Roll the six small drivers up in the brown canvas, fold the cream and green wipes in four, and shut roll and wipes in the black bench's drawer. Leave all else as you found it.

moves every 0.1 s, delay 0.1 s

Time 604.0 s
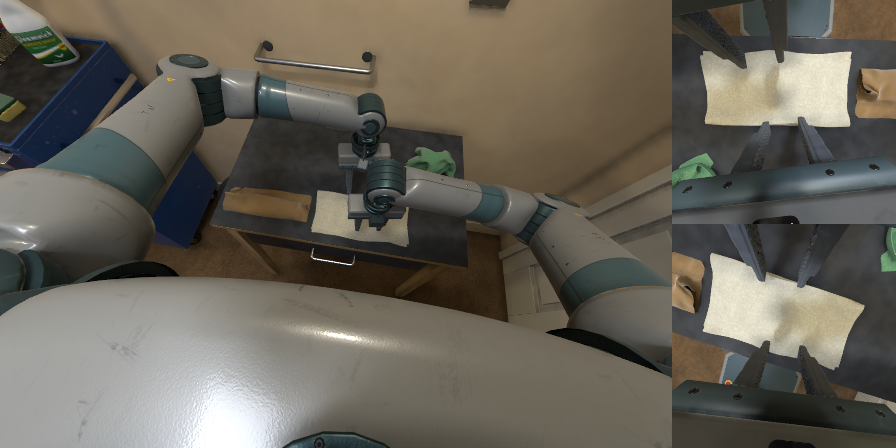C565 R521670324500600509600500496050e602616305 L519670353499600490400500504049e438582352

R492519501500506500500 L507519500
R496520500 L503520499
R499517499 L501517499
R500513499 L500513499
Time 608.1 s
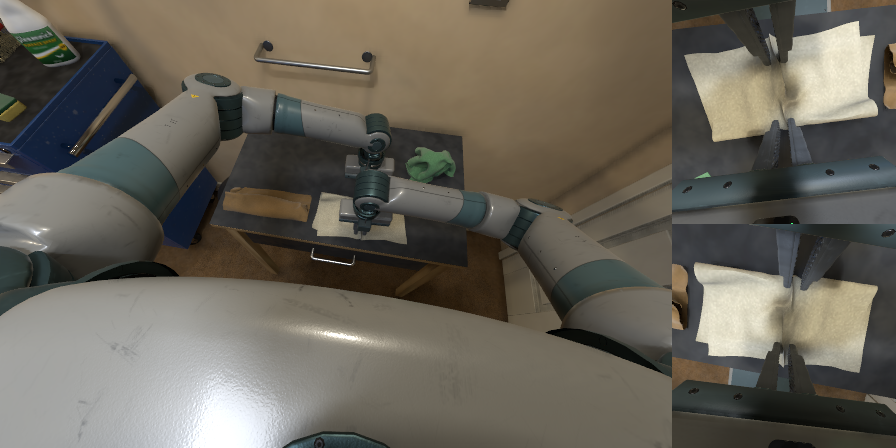C565 R518680325500600508599500489010e600620302 L522681354500600492401501512011e442588350

R499502499500500499497 L496503500500500501500
hold
R499502500500500500505
R499501500
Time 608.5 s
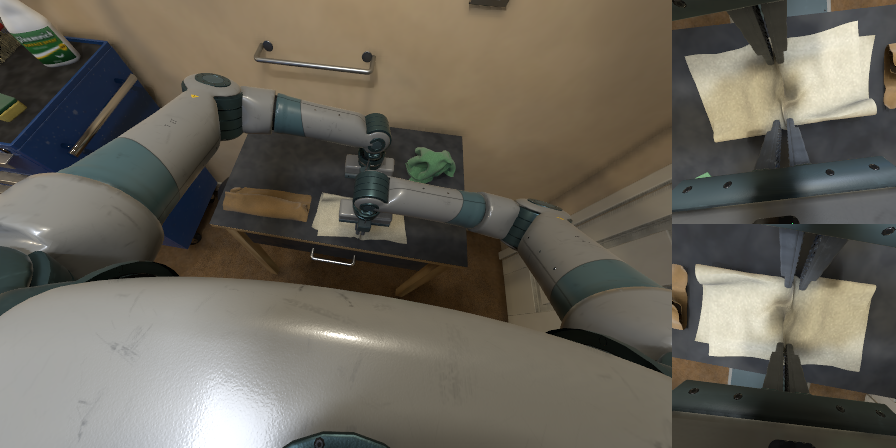C565 R518680326501600508599500489004e600620303 L522681354500600492401501512011e441588350

L496504499
hold
R500501499500500500497 L496504499500500501496
L496503500500500501504
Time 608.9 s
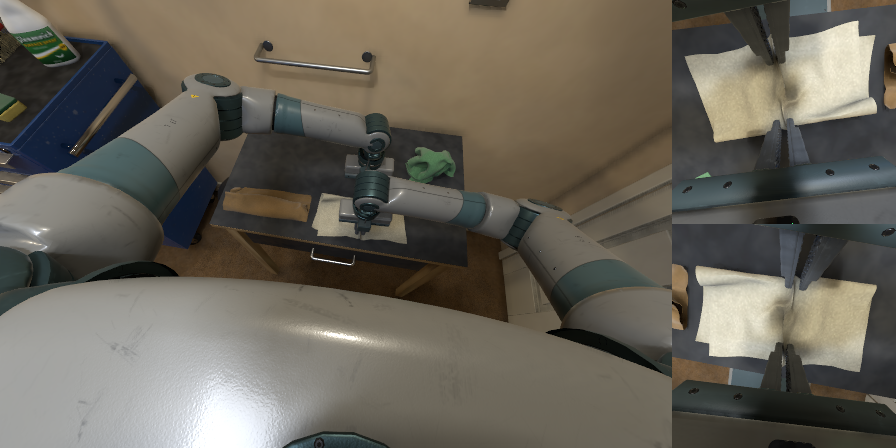C565 R518680326501600508599500489007e600620303 L522681354500600492401501512011e441588350

L496503500500500501504
R499502499500500500504
R499502499500500500497 L497504499
hold
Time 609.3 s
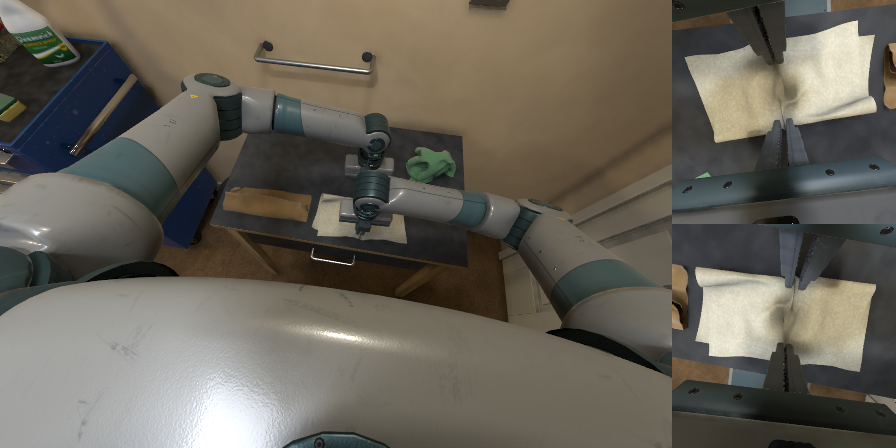C565 R518680326500600508599500489002e600620302 L522681354500600491401501512010e441588350

R499501499
R499501499500500500504 L497503500
hold
hold
R499502499
hold
L497504499
R499501499
hold
hold
R500499500 L499499500500500500500
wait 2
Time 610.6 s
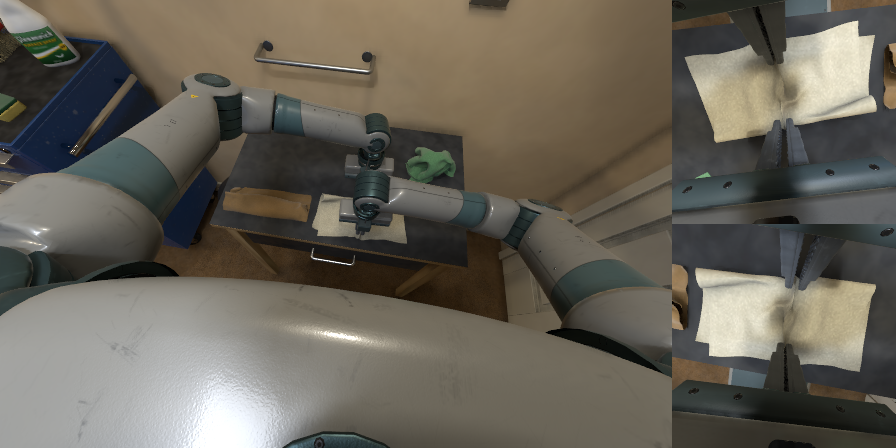C565 R518680325500600508599500489002e600620302 L522681353500600491401501512009e441588350

R499500499
R500499499 L500499499
hold
hold
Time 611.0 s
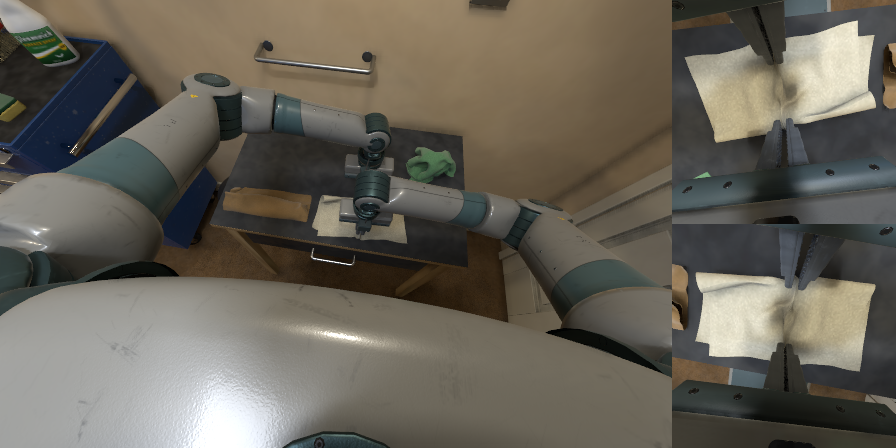C565 R518680325500600508599500489002e600620302 L522680353500600491401501512009e441588350

hold
R499500499500500500514
R499500499500500500505
L500500499500500500514
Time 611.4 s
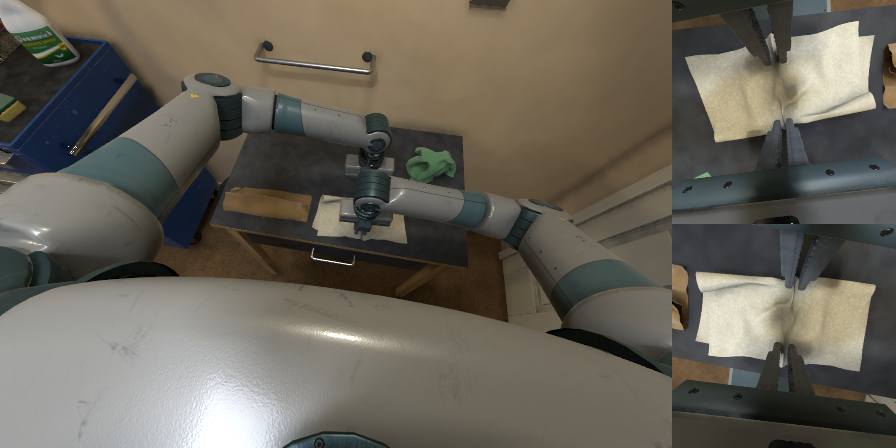C565 R518680325500600508599501489013e600620302 L522680353500600492401501512009e441588350

R500499499500500500497
R500499499500500500506 L499500499500500500493
L499499499
L499499499500500500497
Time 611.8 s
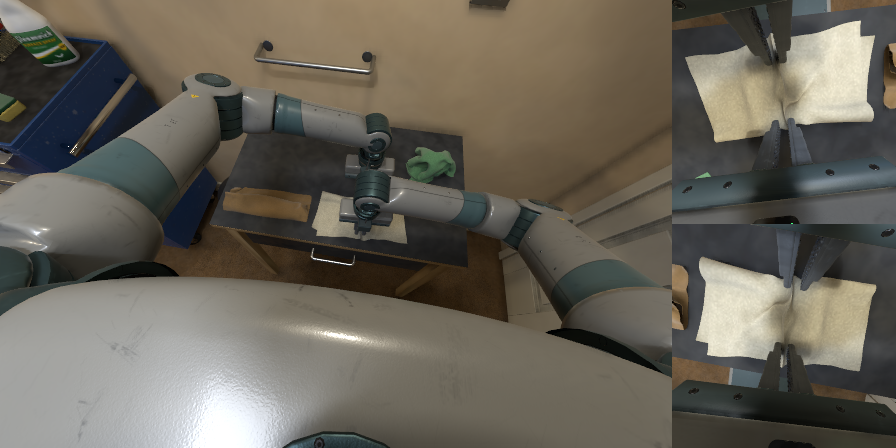C565 R518680325500600508599501489011e600620302 L522681353500600491401501512015e442588350

hold
L500499499500500500497
hold
R500500499500500500508 L500500499500500500508
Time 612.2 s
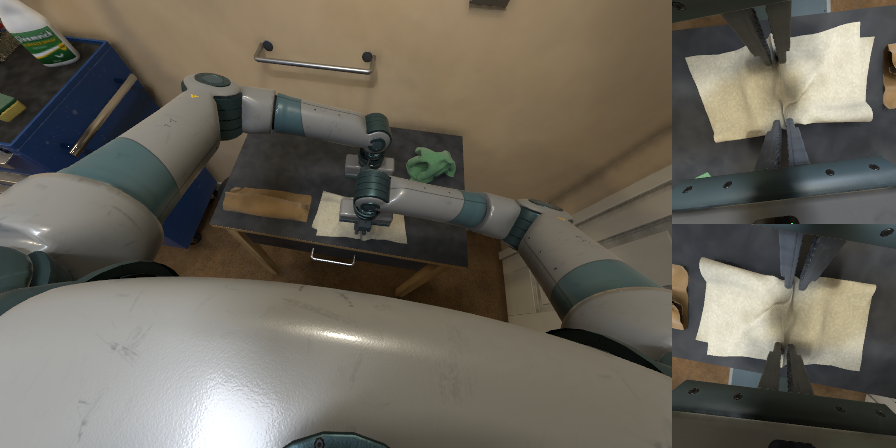C565 R518680325500600508599501489011e600620302 L522680353500600491401501512010e441588350

hold
hold
hold
hold
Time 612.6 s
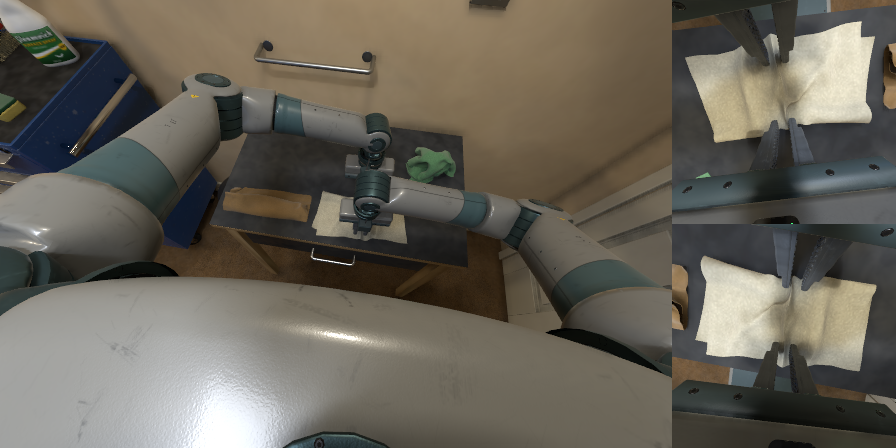C565 R518680325500600508599501489019e600620302 L522681353500600491401501512018e442588350

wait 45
R500499500500500500507 L499499499500500500507
hold
hold
hold
R499500499500500500507 L500499499500500500508
